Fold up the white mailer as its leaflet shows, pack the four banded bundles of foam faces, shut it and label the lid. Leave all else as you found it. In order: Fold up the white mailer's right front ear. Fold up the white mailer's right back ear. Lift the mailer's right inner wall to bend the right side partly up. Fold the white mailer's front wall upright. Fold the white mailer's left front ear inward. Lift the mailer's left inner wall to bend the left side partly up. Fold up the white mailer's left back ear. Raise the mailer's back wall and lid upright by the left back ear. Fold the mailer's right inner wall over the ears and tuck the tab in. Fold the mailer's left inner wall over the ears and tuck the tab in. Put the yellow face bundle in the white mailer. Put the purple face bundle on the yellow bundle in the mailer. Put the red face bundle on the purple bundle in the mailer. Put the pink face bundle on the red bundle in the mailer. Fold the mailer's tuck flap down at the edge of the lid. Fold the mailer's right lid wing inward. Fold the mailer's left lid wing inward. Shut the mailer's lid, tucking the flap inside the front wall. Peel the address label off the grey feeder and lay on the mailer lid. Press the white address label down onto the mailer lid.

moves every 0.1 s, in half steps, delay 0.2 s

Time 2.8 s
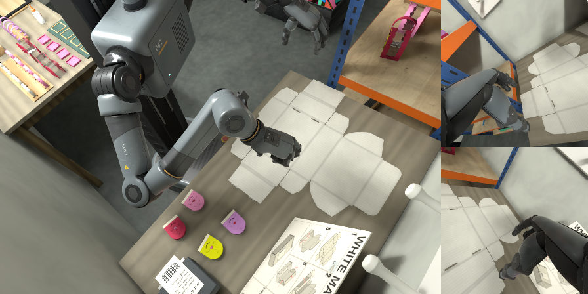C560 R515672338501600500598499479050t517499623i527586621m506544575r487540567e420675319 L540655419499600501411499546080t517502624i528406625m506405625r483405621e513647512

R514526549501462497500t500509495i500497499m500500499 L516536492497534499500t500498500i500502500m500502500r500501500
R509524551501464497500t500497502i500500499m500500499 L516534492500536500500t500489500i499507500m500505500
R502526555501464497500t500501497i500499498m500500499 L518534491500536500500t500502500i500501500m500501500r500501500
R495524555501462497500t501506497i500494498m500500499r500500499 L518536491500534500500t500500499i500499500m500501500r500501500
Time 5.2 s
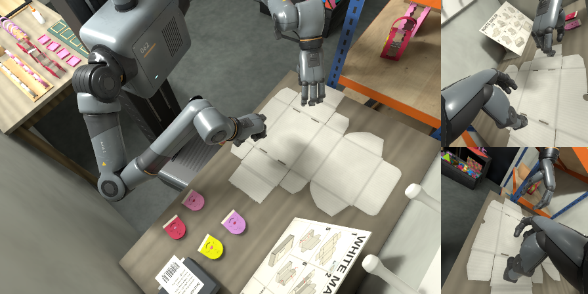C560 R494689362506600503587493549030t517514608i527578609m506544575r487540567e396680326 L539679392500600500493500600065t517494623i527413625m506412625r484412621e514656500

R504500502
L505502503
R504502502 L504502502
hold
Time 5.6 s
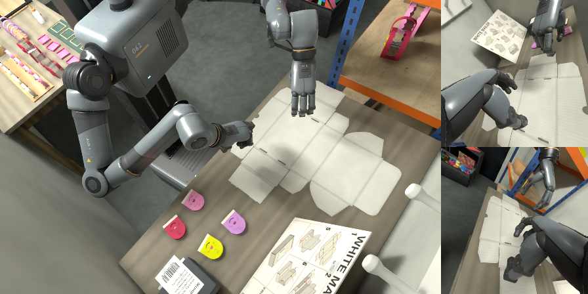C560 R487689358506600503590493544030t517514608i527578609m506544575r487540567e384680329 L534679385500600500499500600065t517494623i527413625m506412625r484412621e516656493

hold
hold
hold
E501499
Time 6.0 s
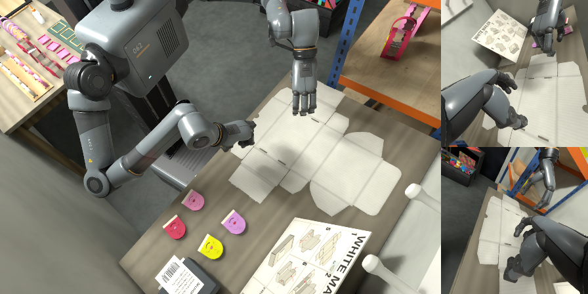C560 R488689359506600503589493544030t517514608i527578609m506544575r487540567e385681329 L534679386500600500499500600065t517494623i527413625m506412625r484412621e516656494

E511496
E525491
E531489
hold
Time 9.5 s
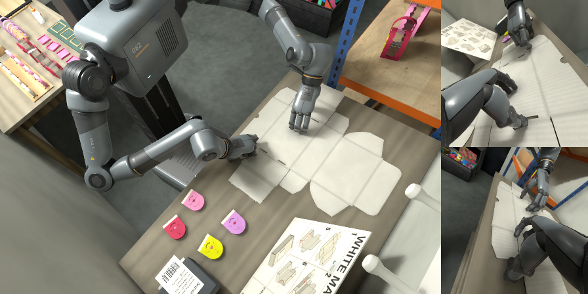C560 R489714362506600502590493544031t517513608i527578609m506544575r487540567e380686336 L539712391501600500536500593065t517495624i527413625m506413624r484412621e512665492

Rt502502500 Li500498500
R507504503
R507498503t502503499
R508492505 Lt499496501
R508486505t503503499 Li500498500m500496501
R509480506t502504498 Li500498500
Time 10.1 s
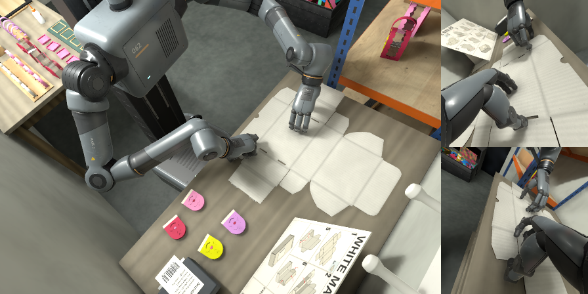C560 R489714362506600503589494544031t516513609i527578609m506544575r487540567e380687336 L539712391501600499536500593065t517495623i527413625m506413624r484412621e512666492

R510474508t502504498 Lt499498500
R515470512 Lt500496500i500501500m500499500
R520466516 Lt501492500i500504500m500501500
R523464521t501503498 Lt501488500i500506500m500502500
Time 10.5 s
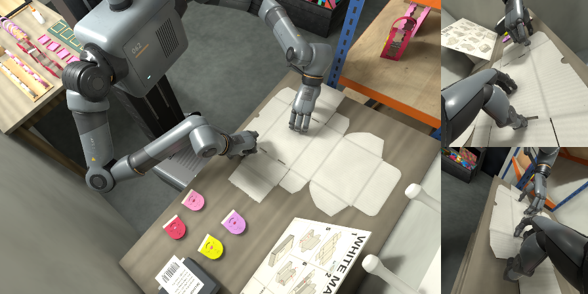C560 R490709363506600503589493544031t517514609i527578609m506544575r487540567e381686335 L539712391501600500536500593066t516495624i527412625m506414624r484412621e512665492

R528466530 Lt501489500
R534470535 Lt501490500
R540480541 Lt501492500i500504500m500501500
R542492544 Lt501494500i500503500
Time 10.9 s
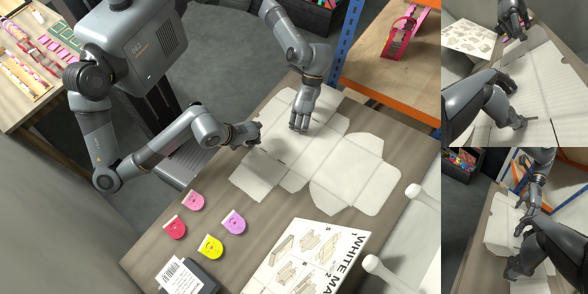C560 R494701367506600503589493544028t518516607i527578609m506544575r487540567e388685334 L539712391501600500536500593065t516495624i527413625m506414624r484412621e512665492

R542504544500500500500t500499500e548510520 L502522503t501496500m500502500r501508500
R538512542t500498500e541512524 L501522502t501498500i500502500
R536524539 Li500501500
R531532535t499498500 L502522503t501499500m500501500
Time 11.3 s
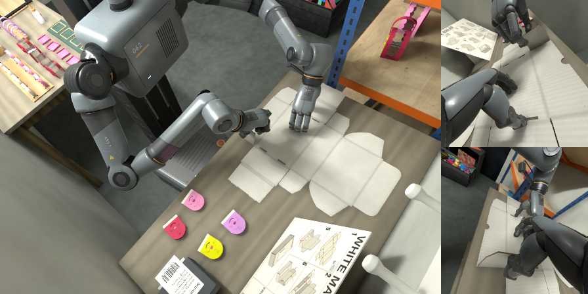C560 R501700376506600503589493544027t518518607i527578609m506544575r487540567e399687336 L539712391501600499536500593063t516494623i527414625m506414624r484414621e512665492

R527540528t499497500
R520544521
R515546512t499498500
R509538506
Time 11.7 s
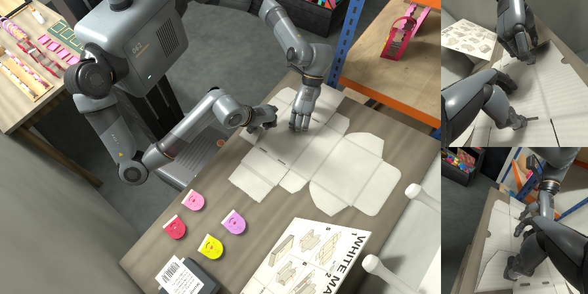C560 R507707384506600503589493544029t518515608i527578609m506544575r487540567e404689341 L539712391501600499537501593063t516495623i527414624m506415624r484420621e512666492

R506522501t500498500 Lt500499500
R494508499497500499500
R472498496492498498500
R448486492485494495500
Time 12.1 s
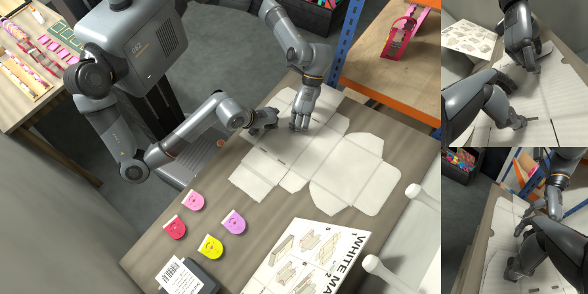C560 R509712385507600502589493544029t517515608i527578609m506544575r487540567e404690343 L539712391501600499537501593063t516495623i527414624m506415624r484420621e512666492

R437476485478490488500t500499500
R438476480473486484500
R451484474471484480500
R467492474474484481500t500501500
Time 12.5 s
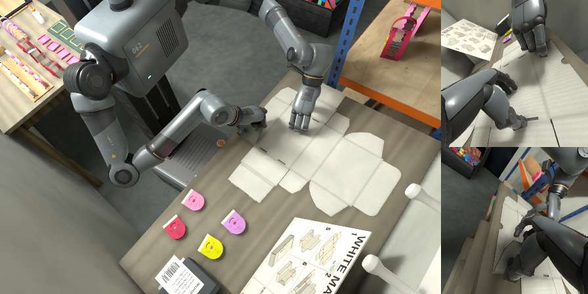C560 R499709383512599492587494549031t517514608i527578609m506544575r487540567e396690340 L539712391501600499537501593063t516495623i527414624m506415624r484420621e512666492

R477498479480486484500
R485500483485488488500
R490500488490492492500
R495502492493494497500
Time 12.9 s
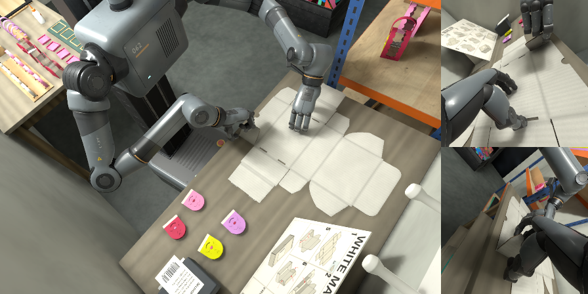C560 R490706377529593476579491560030t517514608i527578609m506544575r487540567e383686335 L539712391500600499536501593063t516495623i527414624m506415624r484420621e512666492

hold
R501504497
Ri500498500
hold
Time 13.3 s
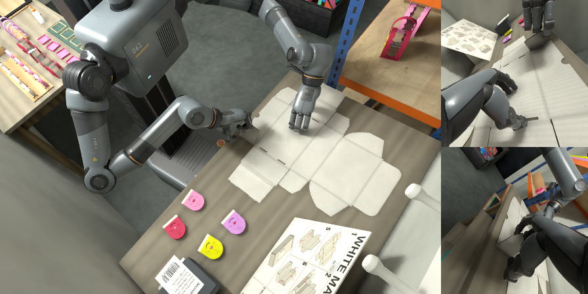C560 R489705376533591473577491564031t517514608i527579609m506544575r487540567e379684334 L539712391500600499536501593063t516495623i527414624m506415624r484420621e512666492

hold
Rt500505499
R503506498500500500500i500499500
hold
Rt500504500
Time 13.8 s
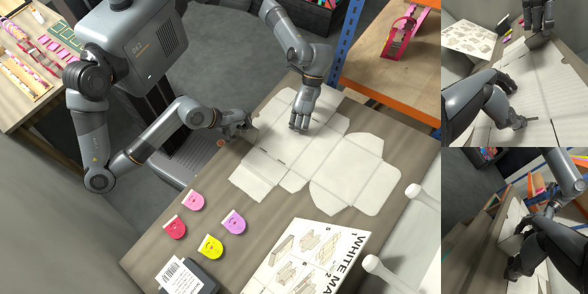C560 R489705376533591473577491564029t517517608i527579609m506544575r487540567e379684334 L539712391501600499536501593063t516495623i527414624m506415624r484420621e512666492

hold
hold
hold
Rt500501500
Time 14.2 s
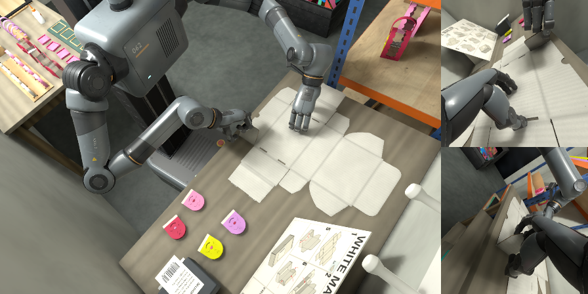C560 R489705376533590473577491564024t517521608i527580609m506544575r487540567e379684334 L539712391501600499536501593063t516495623i527414624m506415624r484420621e512666492

hold
Rt500498500
Rt500501499i499494499m500500499r500500499
Rt501508498i499487497m500500497r500500497
Rt501515496i498481494
R502506499t501515496i498481493m500500497r500500497
Rt501512497i499481492m500500497r500500497
Rt501507498i499482492m500500497r500500497
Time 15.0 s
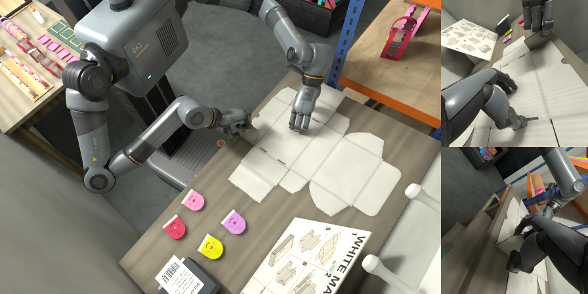C560 R489704376534590473577490564011t518531605i526574609m506543571r487540564e379684334 L539712391501600499536501593063t516495623i527414624m506415624r484420621e512666492

Rt501505499i499483492m500500497r500500497
Rt501505499i499484492m500501498r500500497
Rt500505498i499484492m500501499
Rt500506498i499487494m500502500r500501497
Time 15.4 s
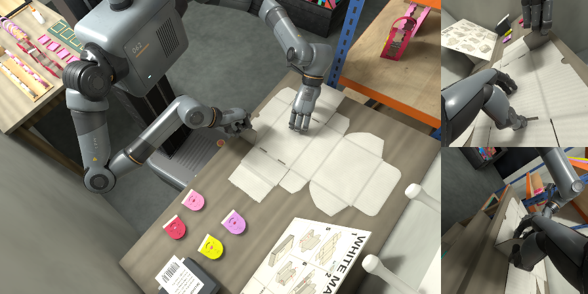C560 R490704376534590473577490563000t519541603i526564607m506542565r487540561e379685334 L539712391501600499536501593063t516495623i527414624m506415624r484420621e512666492

Rt500508497i499488495m500502500
Rt501509497i499488495
Rt502510496i499487494r500501499
Ri499486494 L502522503
